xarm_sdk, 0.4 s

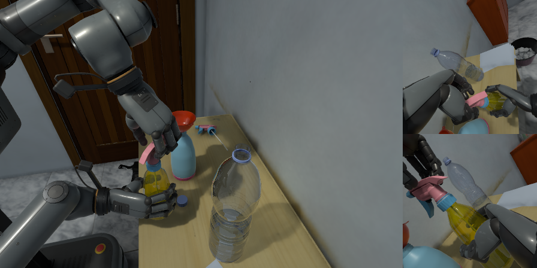R 484 -71 850, 79 58 -22, 59 -81 -1, 41, tips 17 17 122, 26 72 123, 6 77 124, -16 85 120. L 469 -84 998, -2 27 -96, -71 68 21, 29, tips 17 -23 123, 26 -69 124, 6 -68 124, -14 -68 121. Camera 490 -455 1302, 19 78 -60, 97 -23 1
right.set_servo_cartesian([484.2, -71.0, 850.5, -177.9, -77.1, 34.1])
right.set_gripper_position(363)
right.move_thumb(17.1, 16.9, 121.7)
right.move_index(25.8, 71.7, 123.4)
right.move_middle(5.6, 77.1, 124.0)
right.move_ring(-16.0, 84.9, 120.4)
left.set_servo_cartesian([469.4, -83.8, 998.1, 167.9, 9.9, -136.0])
left.set_gripper_position(256)
left.move_thumb(16.9, -23.2, 123.3)
left.move_index(25.5, -69.1, 124.4)
left.move_middle(5.6, -68.1, 124.4)
left.move_ring(-14.4, -67.7, 121.0)

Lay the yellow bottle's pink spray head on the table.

right.set_servo_cartesian([483.7, -71.1, 851.0, -178.1, -77.2, 34.2])
right.set_gripper_position(235)
right.move_thumb(22.7, 65.9, 103.7)
right.move_index(23.8, 43.5, 115.1)
right.move_middle(5.6, 54.1, 115.1)
right.move_ring(-18.0, 75.9, 119.4)
left.set_servo_cartesian([468.2, -84.0, 992.5, 168.0, 9.9, -135.9])
left.set_gripper_position(154)
left.move_thumb(17.0, -28.8, 123.3)
left.move_index(25.3, -62.9, 124.4)
left.move_middle(5.6, -60.1, 124.4)
left.move_ring(-14.2, -59.8, 121.0)
